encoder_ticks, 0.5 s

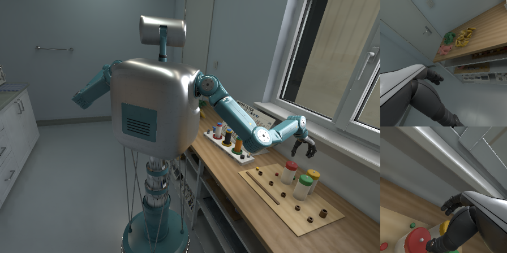R joints -23 50 46 88 33 -69 36, 270 -727 197, 0 1 -100, 45 -90 0, 71, tips 15 4 124, 24 90 125, 6 89 125. L joints -22 47 46 124 62 -83 1, 329 482 281, 0 0 -100, -100 0 0, 96, tips 15 12 123, 21 -106 124, 4 -106 125. Torso joints 428. Base. Camera -800 -471 741, 85 31 -43, 38 -92 8
1790,2620,2567,3050,2422,1257,2461,71,15,4,124,24,90,125,6,89,125,1799,2585,2570,3464,2750,1101,2057,96,15,12,123,21,-106,124,4,-106,125,428,0,0,2048

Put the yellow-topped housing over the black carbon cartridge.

1855,2672,2544,2803,2414,1351,2440,71,15,4,124,24,90,125,6,89,125,1799,2585,2569,3464,2749,1102,2057,96,15,12,123,21,-106,124,4,-106,125,429,0,0,2048
